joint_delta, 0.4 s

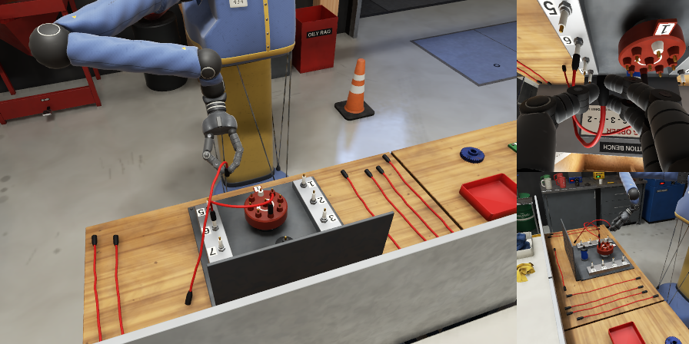R joints 87 53 -105 134 -74 -62 84, 703 -268 211, 74 -8 -67, 12 99 1, 5, tips 0 -15 175, 15 11 177, -15 13 178. Torso joints 834. Base. Camera 1603 -413 1003, -72 20 -67, 30 95 -4

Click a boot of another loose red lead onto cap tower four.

R463361479403461368589495t500533481i500474487m500473486 T505 B500500500
